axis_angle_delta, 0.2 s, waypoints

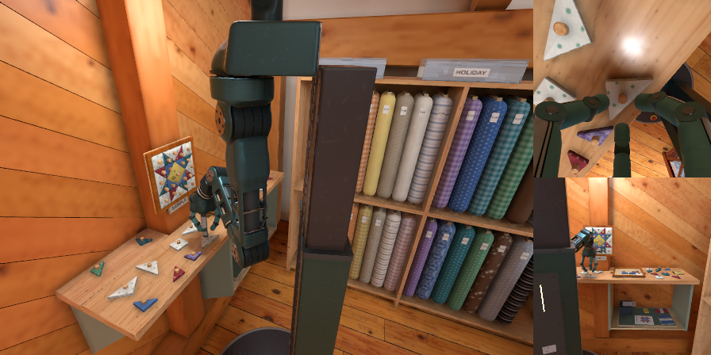R 269 -197 56, 0 0 -100, -97 25 0, 33, tips 0 -25 152, 21 12 152, -22 13 152. Base. Camera -25 555 635, 8 -90 -42, -100 -10 1

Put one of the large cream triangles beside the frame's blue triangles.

position: 0.0 0.0 -1.3; gripper: 1.8; thumb: 0.0 0.9 0.0; index: -0.9 -0.5 0.0; middle: 0.8 -0.5 0.0
base: 0.0 0.0 0.0
